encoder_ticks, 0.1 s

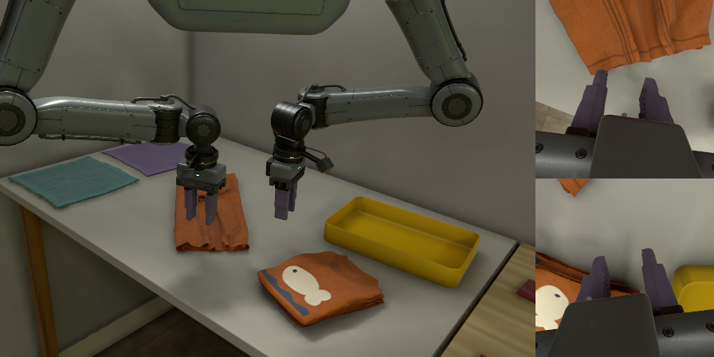R joints -12 39 -57 124 -60 -79 70, 83 -129 99, 0 -1 -100, 82 -58 0, 35. L joints -11 31 -66 118 -22 -85 59, 95 57 88, 1 0 -100, -54 -84 -1, 36. Torso joints 616. Base. Camera -877 160 612, 89 -23 -40, -22 -97 6
1910,2491,1401,3459,1360,1144,2840,35,1928,2400,1296,3392,1795,1075,2722,36,616,0,0,2048

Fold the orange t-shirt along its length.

1909,2483,1404,3455,1354,1140,2833,35,1937,2411,1293,3396,1758,1080,2672,36,616,0,0,2048
